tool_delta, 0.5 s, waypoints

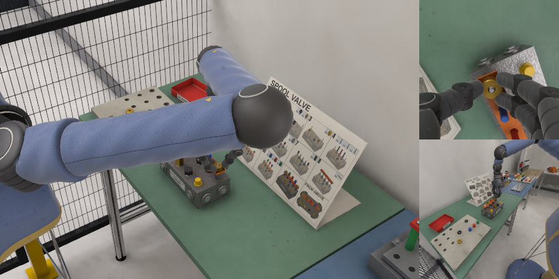R 27 1063 1197, 0 100 0, -99 0 -11, 15, tips 0 -19 176, 15 19 178, -15 19 178. Base. Camera 1174, 0 63 78, 100 0 0

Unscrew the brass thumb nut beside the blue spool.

R497501499501501415485t500518492i500485494m500486495 B500500500
